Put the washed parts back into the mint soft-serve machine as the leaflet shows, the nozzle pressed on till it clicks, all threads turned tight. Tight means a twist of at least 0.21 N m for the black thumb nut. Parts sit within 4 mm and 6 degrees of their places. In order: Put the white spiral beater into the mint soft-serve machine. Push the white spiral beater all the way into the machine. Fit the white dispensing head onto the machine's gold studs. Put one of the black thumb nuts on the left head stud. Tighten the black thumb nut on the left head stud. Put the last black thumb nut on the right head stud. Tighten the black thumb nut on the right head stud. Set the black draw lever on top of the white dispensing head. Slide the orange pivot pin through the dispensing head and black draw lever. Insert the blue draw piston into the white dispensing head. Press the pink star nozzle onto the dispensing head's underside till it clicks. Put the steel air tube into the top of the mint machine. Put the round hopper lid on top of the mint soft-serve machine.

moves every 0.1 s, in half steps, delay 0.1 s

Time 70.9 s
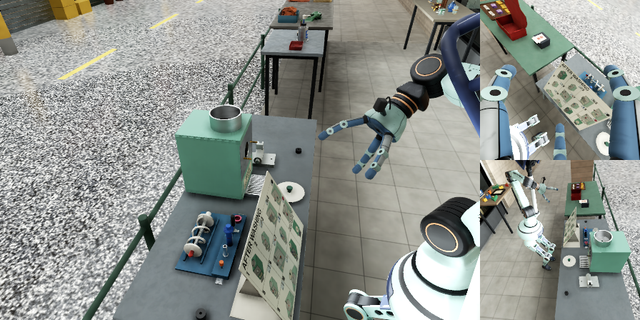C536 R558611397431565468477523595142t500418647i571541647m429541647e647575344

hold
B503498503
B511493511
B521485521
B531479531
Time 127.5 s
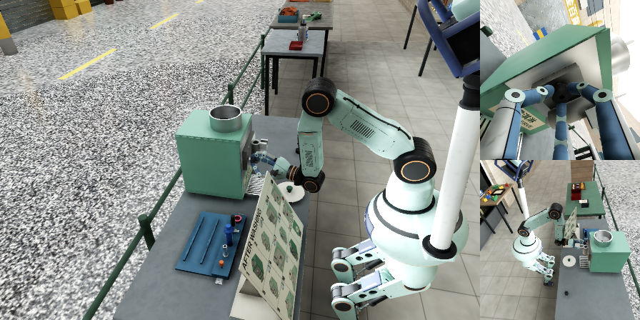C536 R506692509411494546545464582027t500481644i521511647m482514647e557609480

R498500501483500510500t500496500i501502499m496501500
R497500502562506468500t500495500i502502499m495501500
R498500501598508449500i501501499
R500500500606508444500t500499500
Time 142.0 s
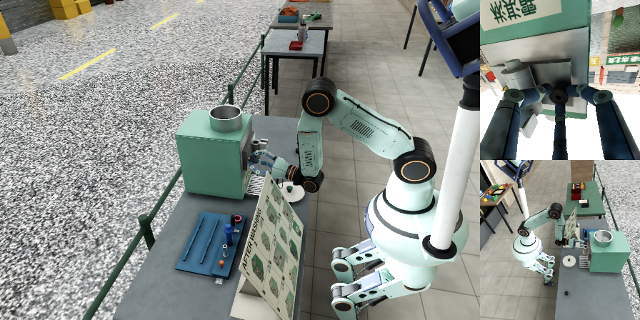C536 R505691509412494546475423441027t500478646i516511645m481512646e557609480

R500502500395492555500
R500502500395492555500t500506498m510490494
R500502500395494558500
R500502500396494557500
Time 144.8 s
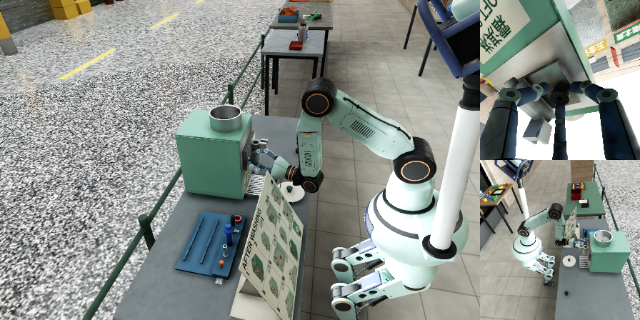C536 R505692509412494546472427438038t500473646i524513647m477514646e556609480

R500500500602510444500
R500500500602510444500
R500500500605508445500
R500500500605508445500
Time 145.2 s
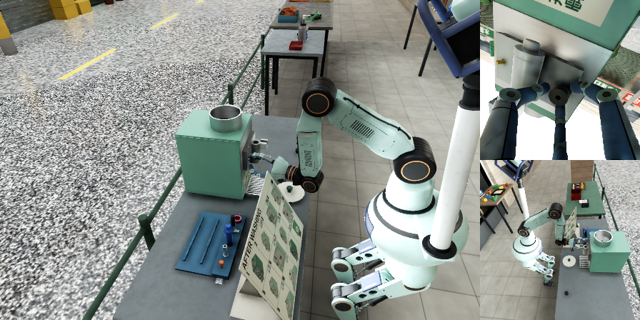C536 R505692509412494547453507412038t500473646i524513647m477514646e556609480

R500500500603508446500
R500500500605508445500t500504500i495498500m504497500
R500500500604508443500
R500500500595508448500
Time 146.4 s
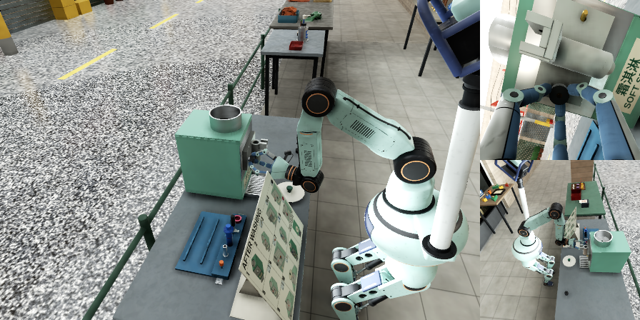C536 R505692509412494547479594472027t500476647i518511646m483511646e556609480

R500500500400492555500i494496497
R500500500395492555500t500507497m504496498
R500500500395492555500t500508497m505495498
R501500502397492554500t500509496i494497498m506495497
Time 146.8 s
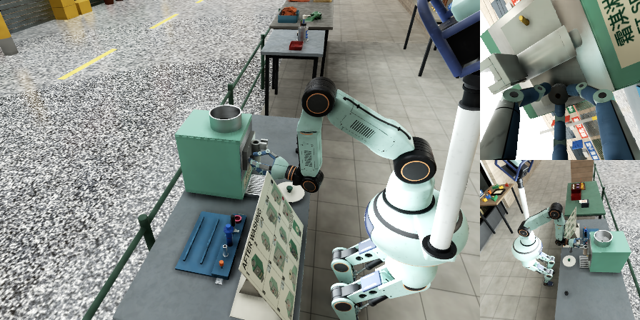C536 R505692509412494546455534418028t500475647i517510645m482510646e556609480

R501502502396492557500m507495496
R502502499395492558500t500510496i494495498m509494495
R502502499395492555500m510494494
R500502500397492554500i495494498m511493494
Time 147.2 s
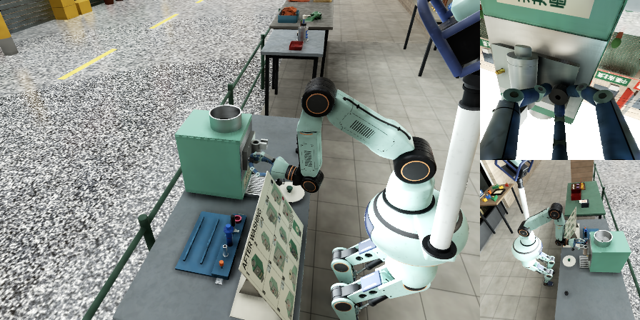C536 R505692509412494546463448423027t500477646i516511645m480511646e556609480

R500502500397492554500t500508497
R500502500395492555500
R500502500395492555500
R500502500395492555500
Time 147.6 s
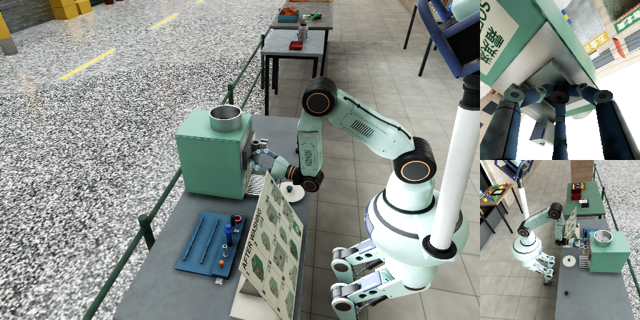C536 R505691509412494546498401485027t500479645i517511645m481512647e557608480

R500502500395492558500
R500502500396494557500
R499502498395492555500t500504498i491494496m511489493
R499502498397492554500
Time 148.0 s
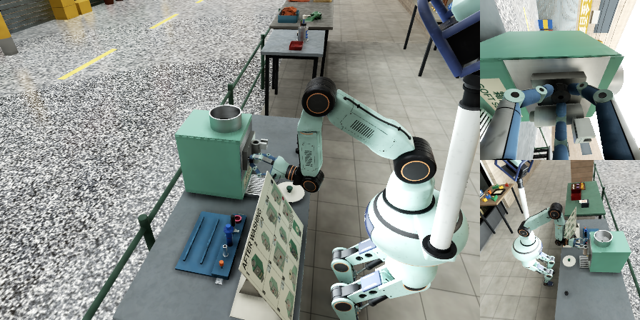C536 R505692509412494546535427558027t500480645i519511647m482513646e557609480

R497502499395492558500i489495495
R497502499396492557500
R499502498395492558500t500503500i488496495m508489495
R499502498395492555500i490497496m506493497
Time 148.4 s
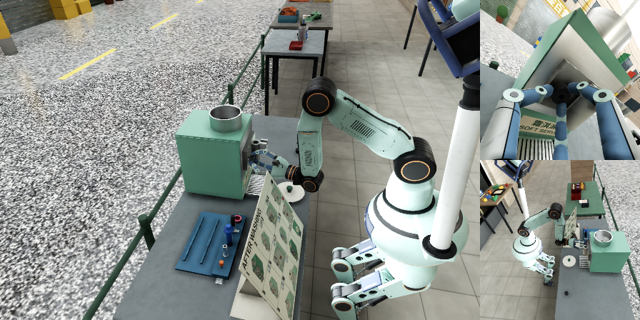C536 R505692509412494546546508588027t500479645i520511647m483512645e556609480

R499502498397492554500t500501500i497499499m502498500
R499502498408494549500t500500499i501501500m498502501
R497502499481500511500t500498499i502502500m496503501
R496500500557506471500
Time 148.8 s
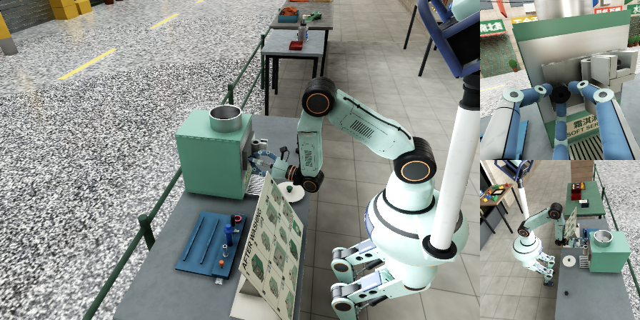C536 R505692509412494547534561571030t500478645i523511648m482513646e556609480

R498500501593508450500
R500500500598508446500
R500500500599508448500t500501500
R500500500601506447500t500500501i502501499m499500500
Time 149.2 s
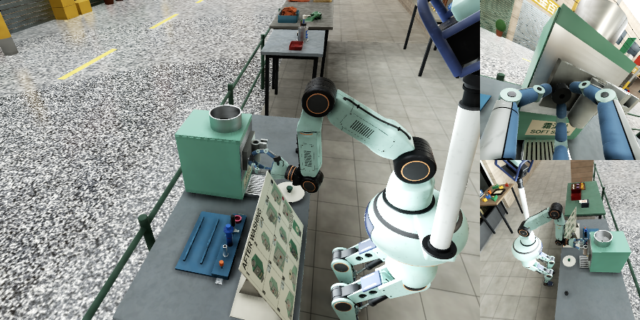C536 R505692509412494547547484587034t500477644i523513647m480515646e556609480

R500500500598508446500t500498501m498499500
R500500500597508447500i501501499
R500500500600508445500t500497501m498499501
R500500500599508448500t500502501i496498500m502497501
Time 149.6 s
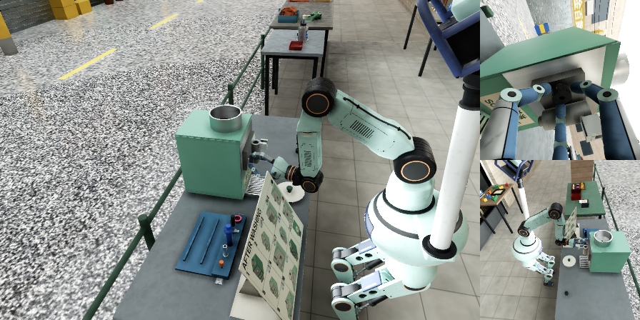C536 R504692509412494547529416545036t500475645i524514646m478514646e556609480

R500500500601508447500
R500500500595508448500i496498500m504497500
R500498500560504467500t500499500i499500500m502500499
R499500498521502488500t500502499i496498498m506498497
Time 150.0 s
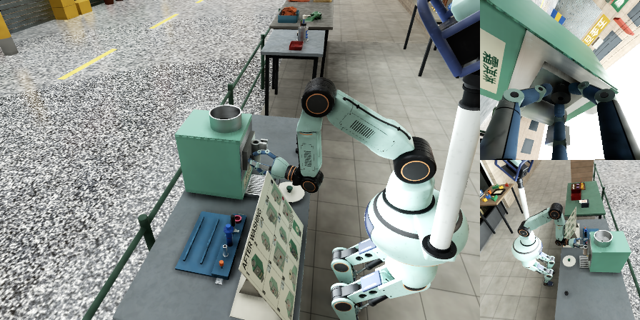C536 R505692509412494546498401484031t500477646i520512647m478511647e556609480

Rt500506497i492495496m510495495
R500500500500500500500t500508497i490494495m513494494
Rm512494495
hold
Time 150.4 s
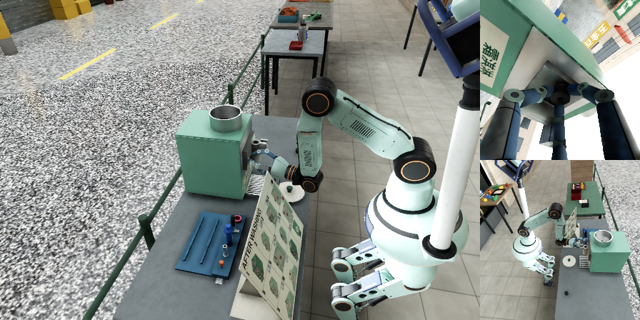C536 R504692509412494547497402483027t500480645i519511645m479510646e556609480

Rt500508497i488493494m516493493
Rt500518491i475485485m528485483
Rt500528482i464479470m539479468
Rt500529482i464479470m540479467
R502502499497500502500m540479467
R503500498478498513500
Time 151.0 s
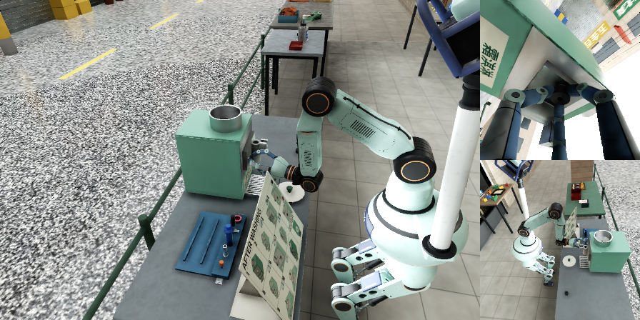C536 R504692509412494547497402483024t500482644i517511644m480510646e556609480

R503500498458498523500
R503500498449496528500
R502500496446496530500
R501500497444496531500
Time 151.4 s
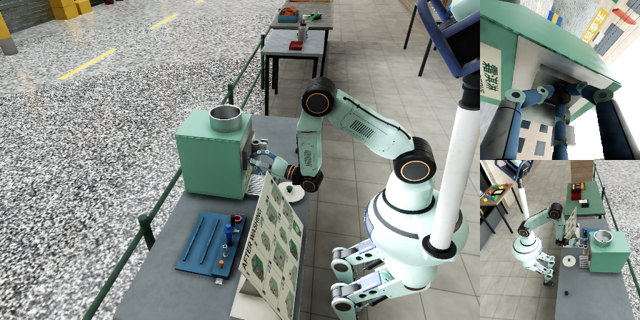C536 R504692510412494546511401508024t500482644i518509645m482512646e556609480

R502500496444496531500t500527483i462482469m537475467
R502500496444496531500
R503500498446496530500
R503500498446496530500t500525484i460482467m535473467
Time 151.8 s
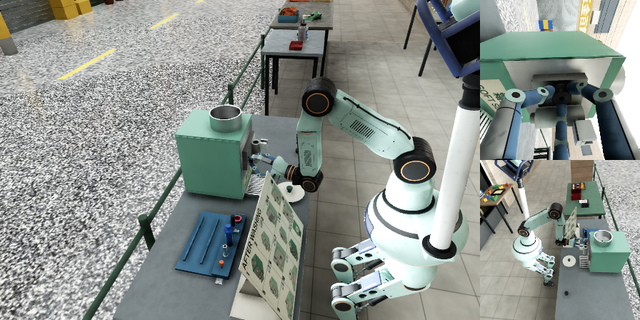C536 R504692509412495546532421552024t500483643i520509645m483513646e557609480

R503500498444496531500
R503498498444496531500
R503498498444498531500t500524486i458483466m534471468
R503500498445498533500
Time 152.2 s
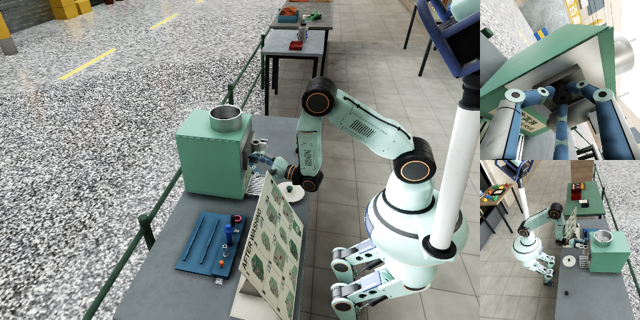C536 R504692509411495546543456579024t500483643i521508646m485514645e557608480

R504498500448498531500i456485465m532470469
R503498501459498524500
R503498501472498516500t501524486i454487463m529468469
R504498500478500513500
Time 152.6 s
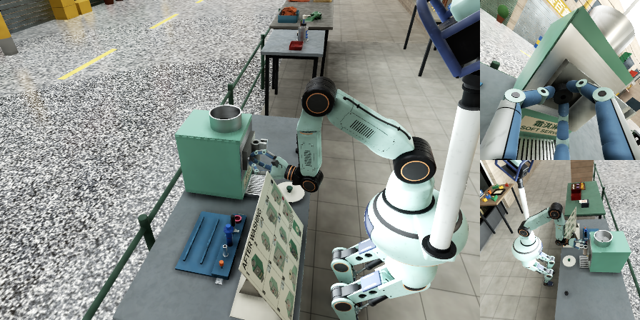C536 R504692509411495546546491588024t500483643i522507646m487516645e557609480

R500500500500500500500
Rt501524486i453489463m528466469
Rt501524486i454490464
Rt501524486i453489463m528466469
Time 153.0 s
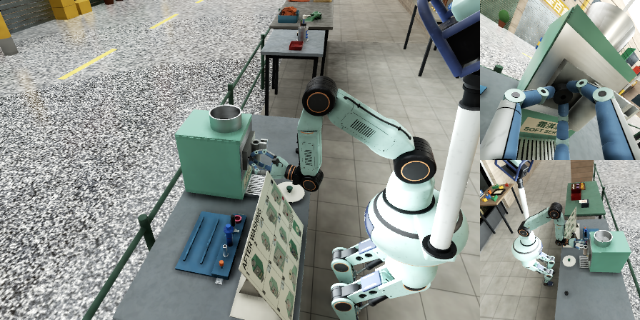C536 R504692509411496545546492589024t500483643i522508646m486515645e557608480

Rt501524487i453489463
Rt501521488i455487464m529468470
Rt501510495i477492488m516485489
R500500500496500505500t500499500i500501500m500500501
R500500500494500506500t500498500i502502500m498501500
Rt500497500i502503500m497501500
R500500500498502501500
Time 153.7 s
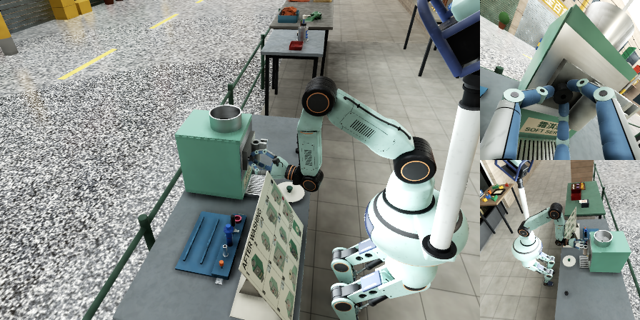C536 R504692509411495545545495589029t500481643i525509647m485517646e557609480

hold
R500500500
hold
R511500496t500500501i500501500m497500501
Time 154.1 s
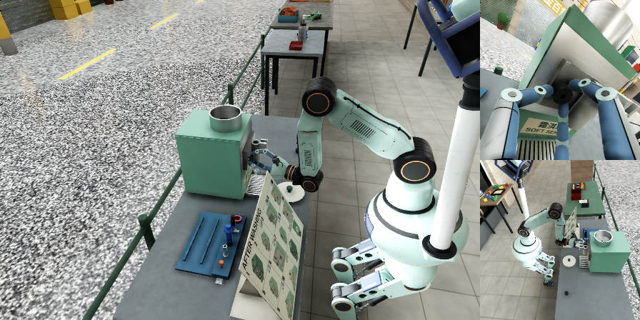C536 R504692509411495546546495589031t500479643i525510647m484517645e557609480

R525500487502500499500t500498501i502502500m496501501
R537504480505500497500t500493502i503504500m492501501
R547508477508500493500t500491502i503504500m492500501
R547526489513502483500t500492502m493499500
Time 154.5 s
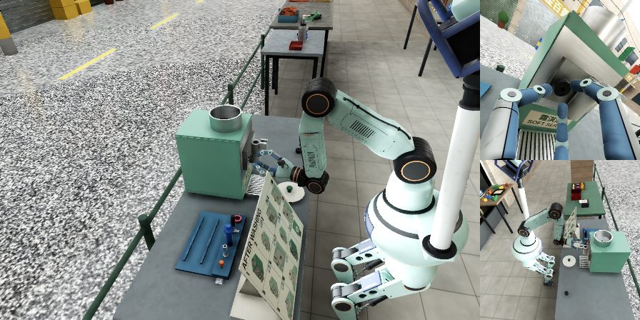C536 R512693505411496546546492588041t500474645i527513647m477517646e556609479

R537548508524506470500t500495501i500502499m496499500
R532564530528510458500t500497501
R534572545531512447500i500501500
R536566558530510441500m499500500
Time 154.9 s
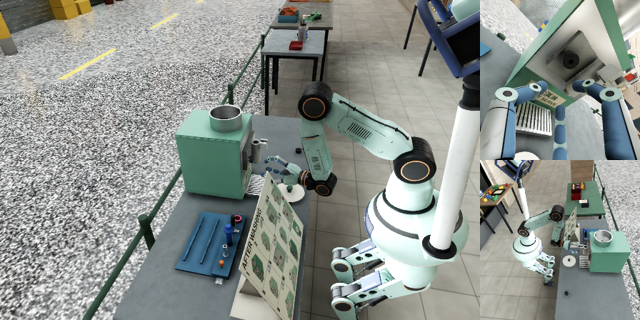C536 R520706511415512552544461581046t500469646i527515646m473516646e554614483

R538558568525508436500
R536546576521504434500
R532536581519500433500
R528524583514496434500
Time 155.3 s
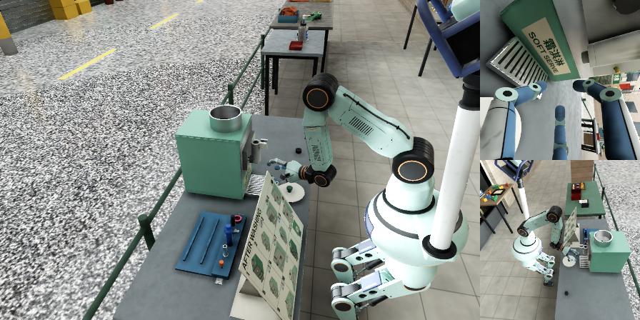C536 R528718527429540558519431570048t500468646i528516647m473516646e562606491

R529518588513492432500
R530510587510486434500
R533506587505482434500
R535502586502480436500
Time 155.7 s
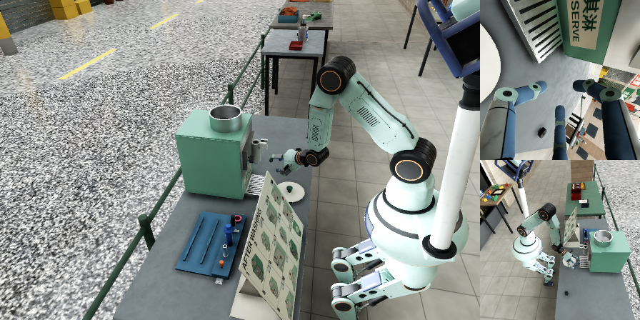C536 R535721546450565557476426563048t500468646i528516647m473516646e575595496

R535500584498476438500
R539496582493470441500
R542490580490466443500
R534490561489472458500
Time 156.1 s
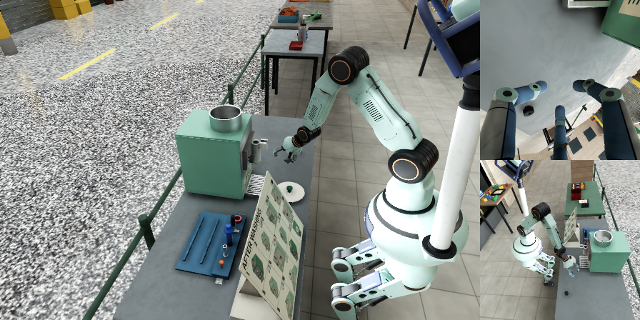C536 R544721564471584546435448555048t500468646i528516647m473516646e584591501

R521494536492482475500
R522498526495490484500
R520498523496490489500
R515496521494488490500
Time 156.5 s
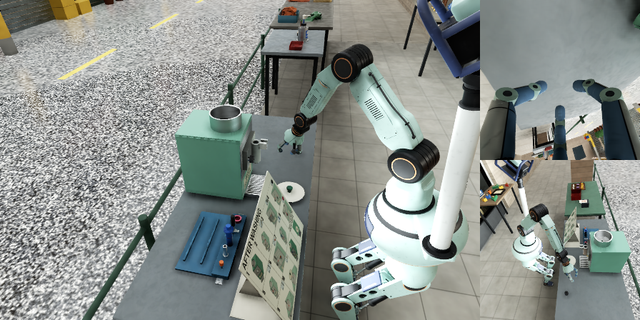C536 R549720570480590539422461549048t500468646i528516647m473516646e586591504

R512496521494488490500
R512496521494488490500
R516496523496486489500
R529492541490474483500
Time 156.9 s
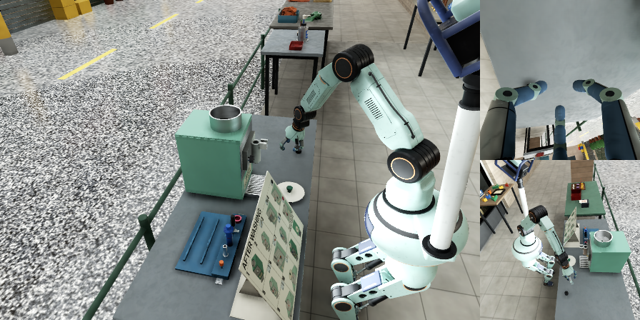C536 R552719575483593533415470542048t500468646i528516647m473516646e588592507

R547488563482458473500
R554490572477450472500
R555500565477452477500
R542522547482462485500
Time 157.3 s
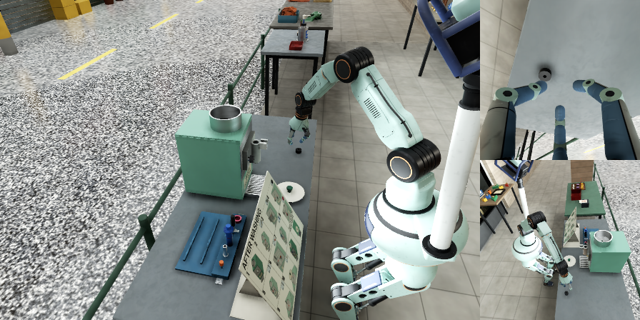C536 R563717588493599513401491514048t500468646i528516647m473516646e592599518

R526544529489476493500
R513550513495488496500
R505542504
R499524498
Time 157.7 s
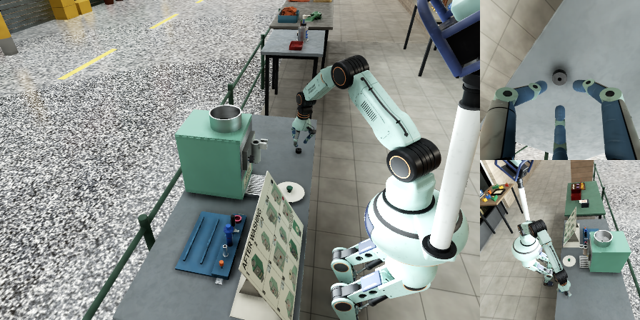C536 R567726592496600507400496502048t500468646i528516647m473516646e592608525

hold
R500500500
hold
hold
R502512499
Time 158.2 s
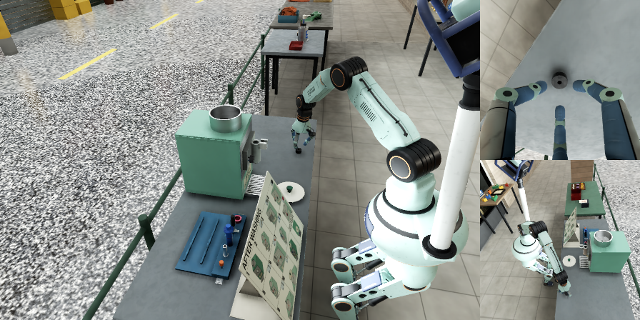C536 R567727592496600507400496502048t500468646i528516647m473516646e592608525

R504524495
R504534495
R502538496t500503500i496498500m502499500
R502534499t500512500i489494500m510494500
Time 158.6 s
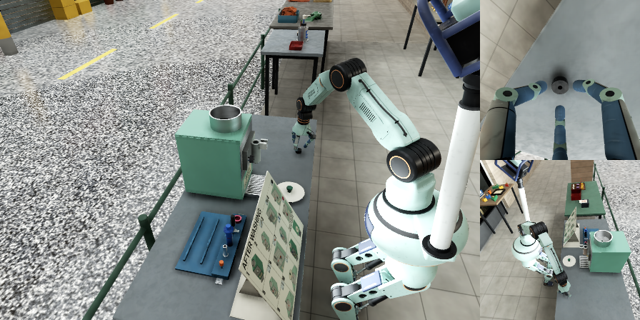C536 R568733591496600507400496503048t500468646i528516647m473516646e591612527

R500522500i489494500
R500514500t500511500i490495499m510494500
Rt500505500m504498500
Rt500503498i494497497m504498498
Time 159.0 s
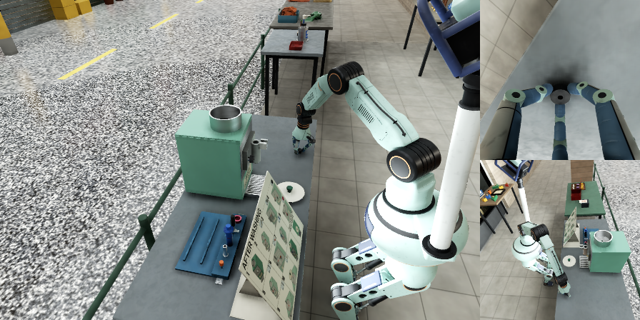C536 R568737591496600507400496503028t500479647i519511647m480511647e591614528

Rt500508496i488493494m511494494
Rt500513493i483490490m517490490
Ri483490491m516491491
R500498500
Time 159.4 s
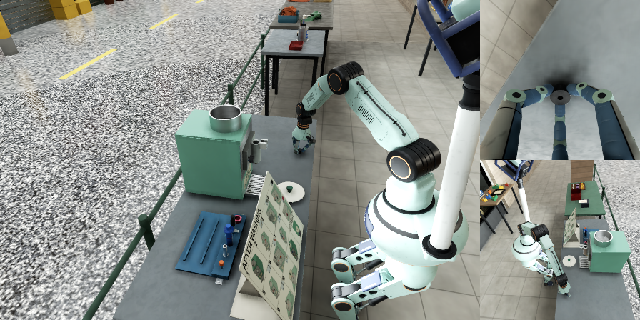C536 R568737591496600507400496503026t500480646i518510646m481511646e591614528

R500486500t500512495i484491492m515491493
R500468500
R498452497504494500500
R492446495509486499500
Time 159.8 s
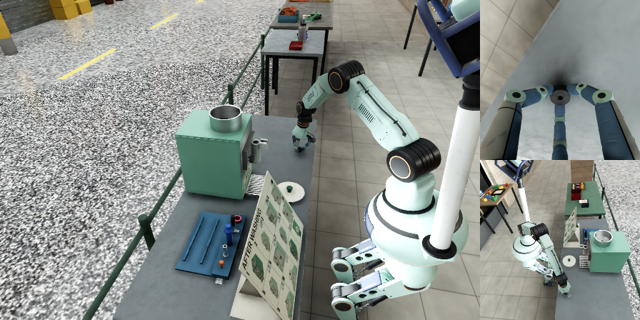C536 R568734591496600507400496502026t500480646i518510646m481511646e591612527

R481450488520470498500
R472458480531452493500
R463466473540440493500
R461472470544436495500
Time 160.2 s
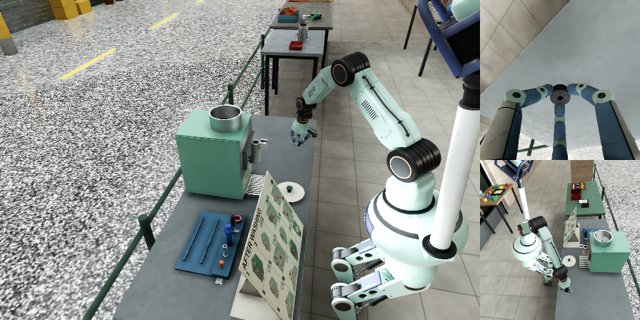C536 R563723588494597524403501474026t500480646i518511646m481511646e590599516

R462476467546432496500i485490492m516492492
R463478464546434499500
R462478460545434501500
R462476455548434502500
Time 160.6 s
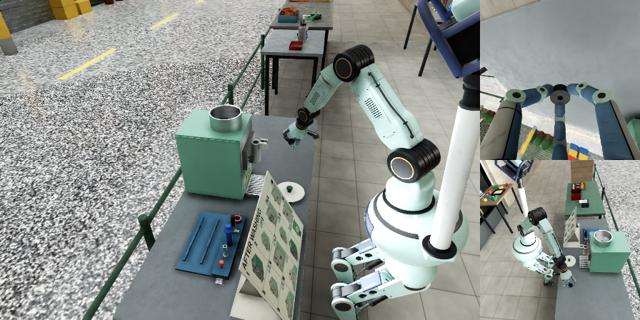C536 R554717581477584548428518433026t500480646i518510646m481511646e589591507

R463474452548434502500
R463472450549434504500
R464472447550436505500
R466470443551438507500
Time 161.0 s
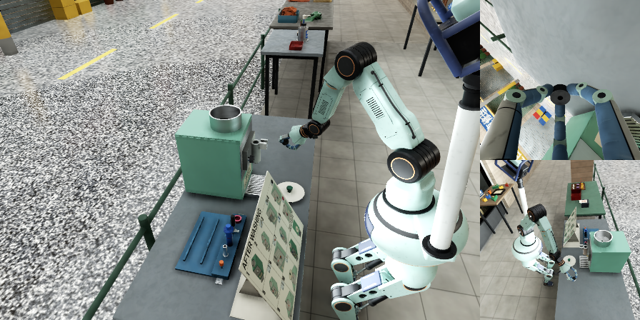C536 R545711571448564557467546418026t500480646i518510646m481511646e589590505

R467466440552440509500
R468464438553442511500
R469464435557442513500
R468464433560444515500
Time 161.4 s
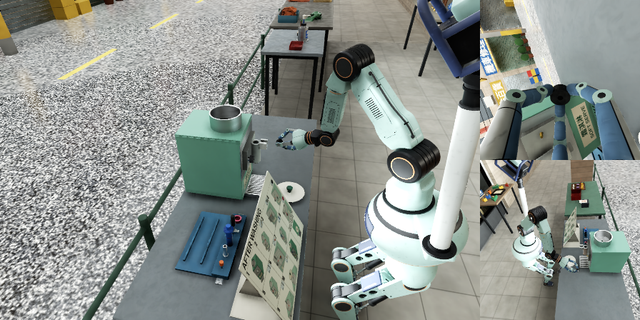C536 R537702556421539547498575434026t500480646i518510646m481511646e588594509

R464464435561448517500
R461462435562450519500
R456470449552460518500
R449478469539472514500
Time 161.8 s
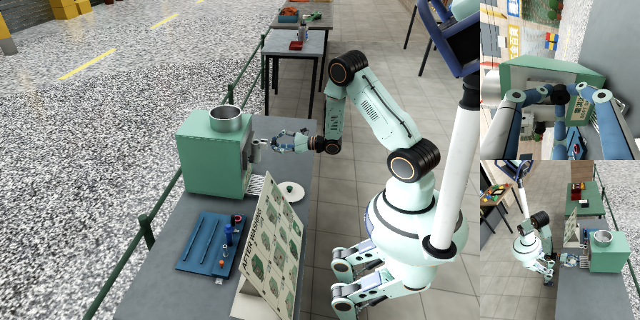C536 R528694541404512525505596474026t500480646i518510646m481511646e585601514

R449488488522484510500
R455496503
R472500507
R489500504
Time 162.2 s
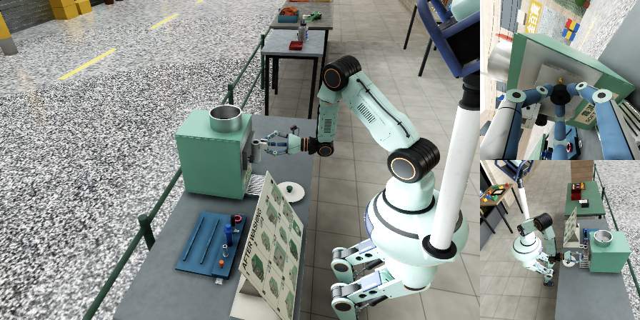C536 R518691539401503516501599489026t500480646i518510646m481511646e581604513

hold
hold
R498502501500502500500
R494502501500504500500
